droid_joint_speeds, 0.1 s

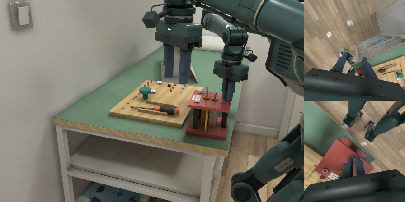R joints 96 14 -93 123 -86 86 -118, 277 8 933, 0 0 -100, -73 68 0, 10. L joints 130 63 -109 98 -69 105 78, 423 345 1105, 0 -1 -100, 69 -73 0, 46. Torso joints 356. Base. Camera 351 989 1310, 18 -90 -39, -98 -20 1

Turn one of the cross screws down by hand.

[0.05, 0.00, -0.05, 0.00, 0.02, -0.05, 2.07, 1.00, 0.00, 0.00, 0.00, 0.00, 0.00, 0.00, 0.00, 0.58, 0.002, 0.000, 0.000, 0.00]
